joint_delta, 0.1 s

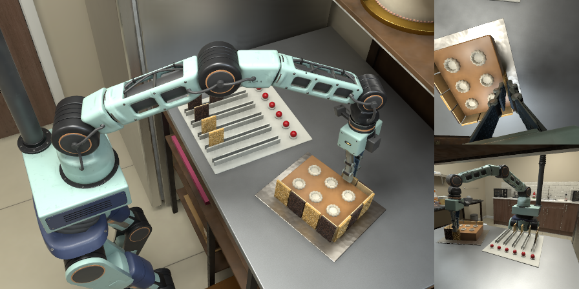R joints 19 60 -4 49 -1 68 -130, 662 -263 90, 2 -9 -100, 95 32 -1, 7. Torso joints 386. Base. Camera 6 -821 1140, 27 58 -77, 91 -42 1

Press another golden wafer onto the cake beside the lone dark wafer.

R500498500504500501500501 B500500500
